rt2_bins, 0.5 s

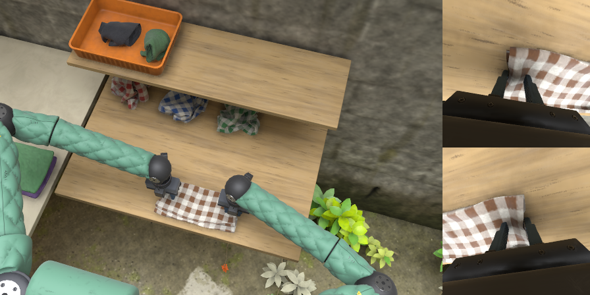R 604 -189 14, 0 6 -100, 1 -100 -6, 35. L 597 54 14, 0 -6 -100, 1 -100 6, 34. Base. Camera -19 -317 1705, 45 13 -89, 28 -96 1

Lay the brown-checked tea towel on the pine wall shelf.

0 128 137 128 129 128 128 229 128 120 128 127 129 128 219 128 128 128
